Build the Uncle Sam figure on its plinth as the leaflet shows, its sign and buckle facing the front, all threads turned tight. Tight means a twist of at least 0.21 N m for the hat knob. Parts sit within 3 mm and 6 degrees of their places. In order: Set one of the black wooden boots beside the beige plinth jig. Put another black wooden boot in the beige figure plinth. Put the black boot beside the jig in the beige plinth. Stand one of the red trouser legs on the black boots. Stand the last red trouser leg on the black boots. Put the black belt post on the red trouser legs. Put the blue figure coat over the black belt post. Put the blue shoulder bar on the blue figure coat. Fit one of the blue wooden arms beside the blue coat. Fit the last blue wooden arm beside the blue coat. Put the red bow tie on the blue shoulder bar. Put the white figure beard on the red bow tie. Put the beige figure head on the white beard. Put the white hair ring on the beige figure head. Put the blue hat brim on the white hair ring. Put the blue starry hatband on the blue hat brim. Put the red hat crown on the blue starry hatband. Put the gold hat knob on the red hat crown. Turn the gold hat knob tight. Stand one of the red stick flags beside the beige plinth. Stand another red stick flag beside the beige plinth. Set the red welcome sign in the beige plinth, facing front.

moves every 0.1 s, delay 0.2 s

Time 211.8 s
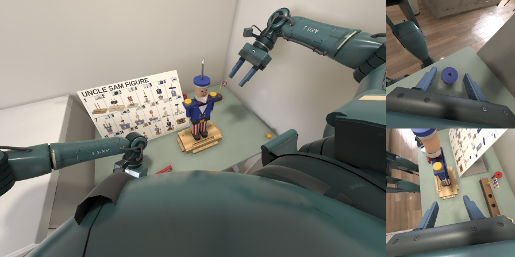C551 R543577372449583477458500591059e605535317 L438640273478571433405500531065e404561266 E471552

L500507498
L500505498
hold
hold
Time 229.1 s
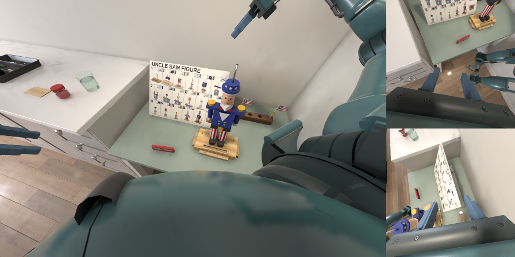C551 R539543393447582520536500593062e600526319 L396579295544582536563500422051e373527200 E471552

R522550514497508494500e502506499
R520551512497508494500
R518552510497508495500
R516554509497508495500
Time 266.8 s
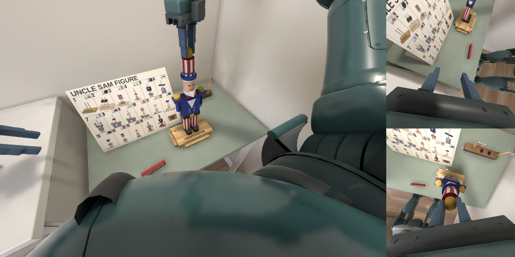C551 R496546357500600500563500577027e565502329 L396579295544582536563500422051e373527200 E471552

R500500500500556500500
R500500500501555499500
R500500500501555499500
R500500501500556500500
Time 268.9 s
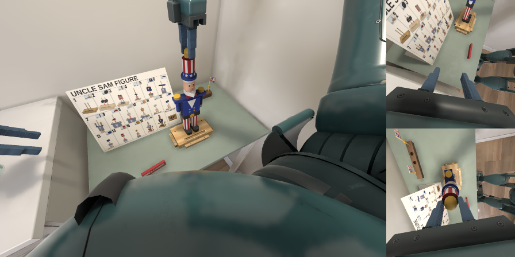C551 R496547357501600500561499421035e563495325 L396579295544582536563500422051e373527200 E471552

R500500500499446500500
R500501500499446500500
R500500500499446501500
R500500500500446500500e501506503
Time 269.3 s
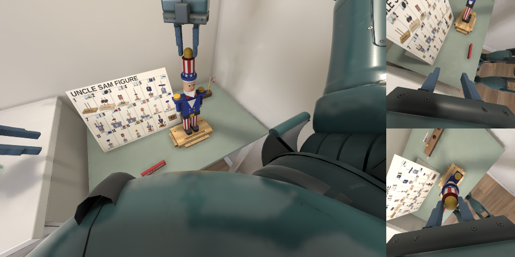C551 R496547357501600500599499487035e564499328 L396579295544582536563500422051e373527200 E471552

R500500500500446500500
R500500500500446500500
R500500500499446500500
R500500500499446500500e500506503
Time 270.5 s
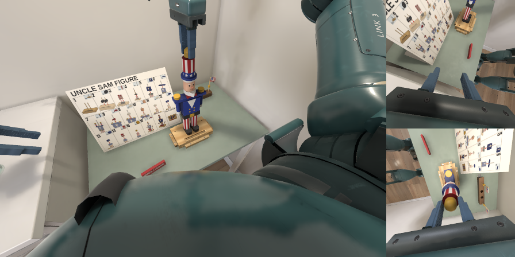C551 R496546357501600500441500581035e565508332 L396579295544582536563500422051e373527200 E471552

R500500500499445500500
R500500500499446500500
R500500500500446500500
R500500500500446500500
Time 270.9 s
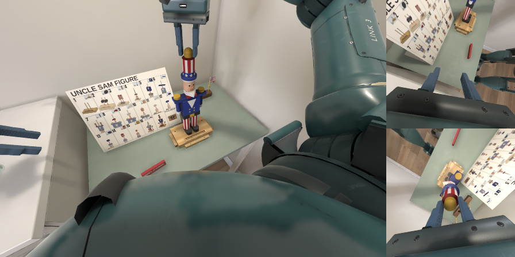C551 R496547357501600500401501516035e564511333 L396579295544582536563500422051e373527200 E471552

R500500500499449500500e500503501
R500500500499467500500
hold
hold
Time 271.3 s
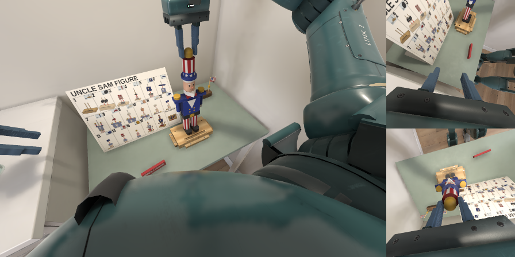C551 R496547357501600500416501446035e564513334 L396579295544582536563500422051e373527200 E471552

hold
R500500500500500500465
hold
hold
hold
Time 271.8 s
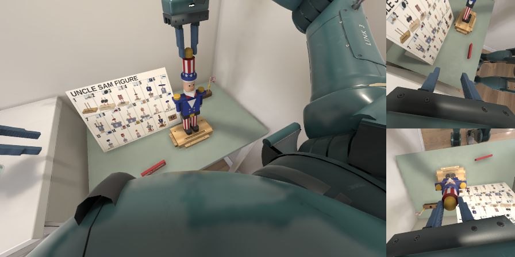C551 R496547357501600500418501442029e564513334 L396579295544582536563500422051e373527200 E471552

R500500500500512500500
R500500500500532500500
R500500500501548500500
R500500500501553500500
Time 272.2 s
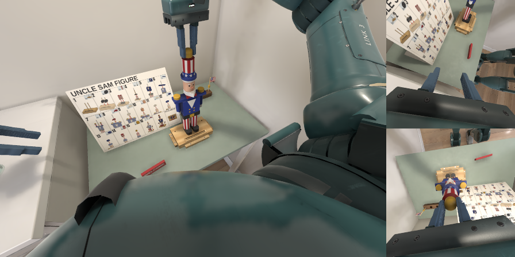C551 R496547357501600500415501447026e564513334 L396579295544582536563500422051e373527200 E471552

R500500500501546500500e501493497
R500500500500533500500
R500500500500523500500
R500500500500518500500
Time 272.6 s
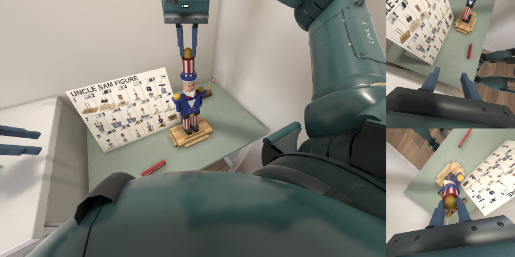C551 R496547357500600500401500512026e564512334 L396579295544582536563500422051e373527200 E471552

R500500500500517500500
R500500500500518500500
R500500500500526500500
R500500500501539499500
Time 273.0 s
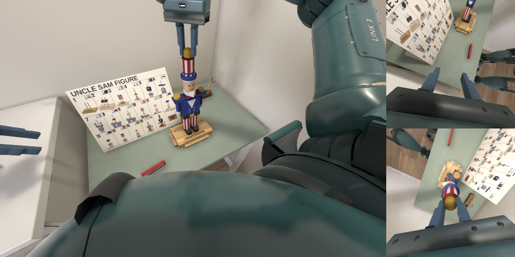C551 R496546357500600500409500541026e564511333 L396579295544582536563500422051e373527200 E471552

R500500500501542499500e500493497
R500500499500532500500
R500500500500522500500
R500500500500518500500
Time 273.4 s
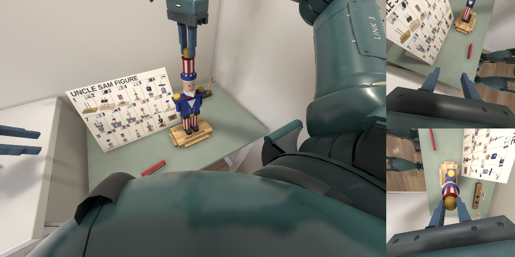C551 R496547357501600500438500579026e564509333 L396579295544582536563500422051e373527200 E471552

R500500500500518500500
R500500500500518500500
R500500500500525500500
R500500500500539500500e500493497
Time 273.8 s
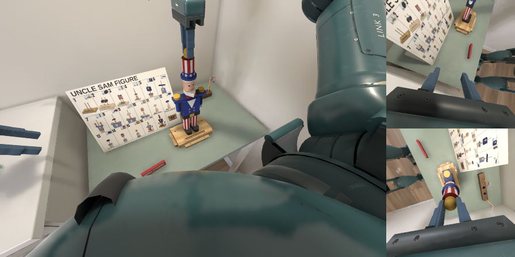C551 R496547357501600500464500593026e565508332 L396579295544582536563500422051e373527200 E471552

R499500500501549500500
R499500500501553500500
R500500500500546500500
R500500500500533500500
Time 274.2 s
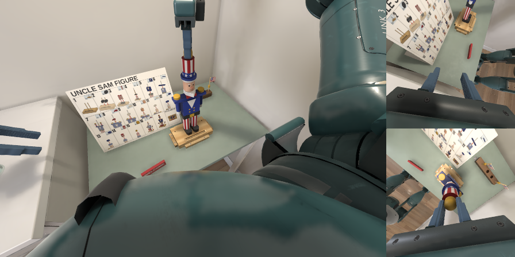C551 R496547357500600500514500599026e565506331 L396579295544582536563500422051e373527200 E471552

R500500500500523500500
R500500500500518499500e499495497
R500500500500518499500
R500500500501518500500
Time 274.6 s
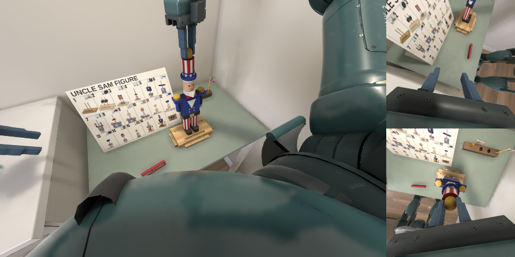C551 R496547357500600500562500579026e565505331 L396579295544582536563500422051e373527200 E471552

R500500500501525500500
R500500500501539500500
R500500500500550500500
R500500500500553499500e499490495
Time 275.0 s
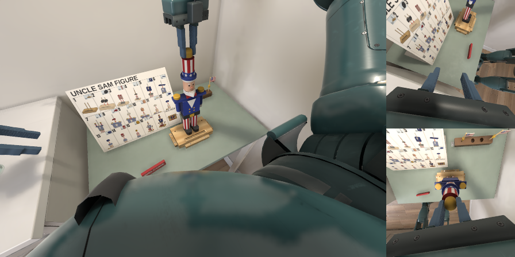C551 R496547357500600500582500557026e565503330 L396579295544582536563500422051e373527200 E471552

R500500500500554499500
R500500500501554499500
R500500500501554499500
R501500500500554499500e497489493
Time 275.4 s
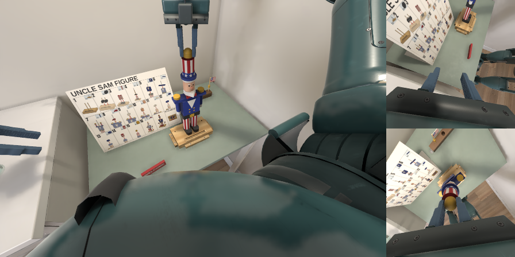C551 R496547357500600500599500487026e565500328 L396579295544582536563500422051e373527200 E471552

R501500500500554500500
R500500500500554500500
R500500500500542499500
R500500500500522499500
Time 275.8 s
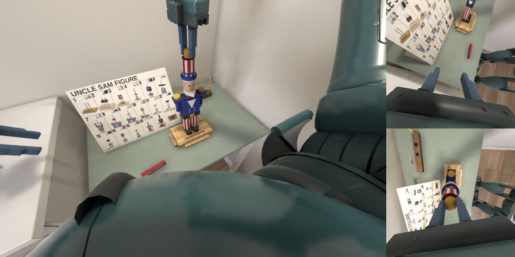C551 R496547357500600500562500421026e564496325 L396579295544582536563500422051e373527200 E471552

hold
hold
R500500500500500500510
R500500500500496500509
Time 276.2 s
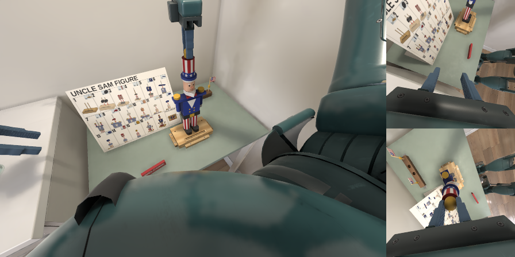C551 R496547357501600500528500404026e563494324 L396579295544582536563500422051e373527200 E471552

R500500500499478500500
R500500500499459500500
R500501500500449500500e502508505
R500501500500446500500
